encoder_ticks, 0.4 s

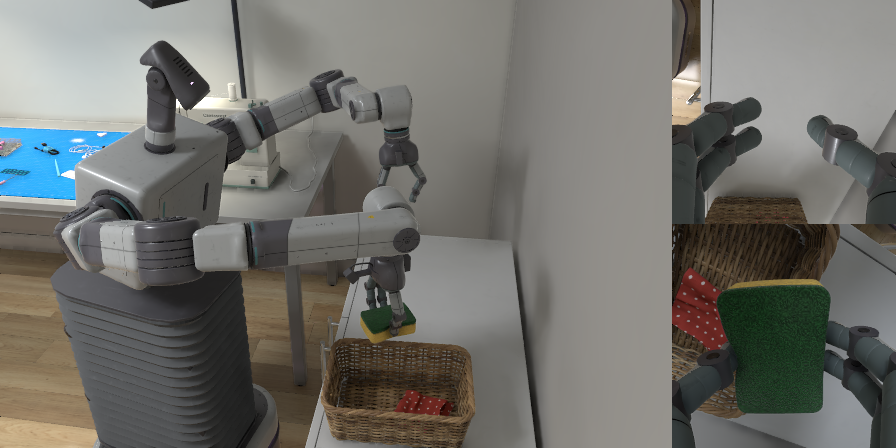R joints 127 26 -114 67 -66 86 83, 678 -136 168, 0 0 -100, -67 74 0, 51, tips 0 -35 146, 12 33 147, -12 32 147. L joints 125 54 -91 113 102 -95 -101, 600 241 229, 12 -4 -99, 93 35 10, 32, tips 0 25 145, 12 -24 147, -12 -24 147. Torso joints 155. Camera 947 -1029 926, -33 80 -51, 93 37 -3
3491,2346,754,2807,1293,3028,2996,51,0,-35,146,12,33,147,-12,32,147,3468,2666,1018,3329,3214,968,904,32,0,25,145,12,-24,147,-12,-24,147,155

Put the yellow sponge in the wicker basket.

3521,2451,721,2862,1282,3029,3230,35,0,-31,145,12,29,146,-12,29,147,3468,2665,1018,3329,3214,968,904,32,0,25,145,12,-24,146,-12,-24,147,155
